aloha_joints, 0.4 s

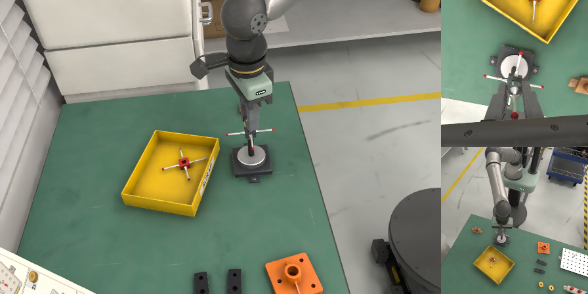R joints 14 52 51 67 -39 78 -166, 667 120 124, 0 0 -100, 31 -95 0, 20. Torso joints 452. Camera 715 765 696, 2 -71 -70, -99 6 -8
[0.252, 0.909, 0.884, 1.165, -0.677, 1.353, -2.889, 0.18, 0.452]

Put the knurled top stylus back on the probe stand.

[0.257, 0.919, 0.889, 1.176, -0.690, 1.341, -2.938, 0.00, 0.452]
